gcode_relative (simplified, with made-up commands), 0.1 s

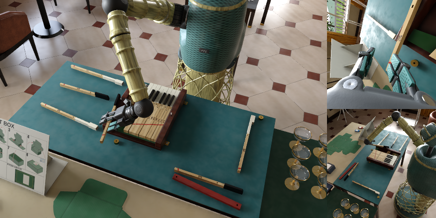R 819 -339 949, 8 -78 -62, -7 62 -78, 46. Base. Camera 1642 158 2050, -66 -18 -73, -28 96 2

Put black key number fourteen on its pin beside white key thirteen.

G91 G1 X-8.7 Y-3.3 Z1.1 A5.2 B0.6 C0.2 S45.5
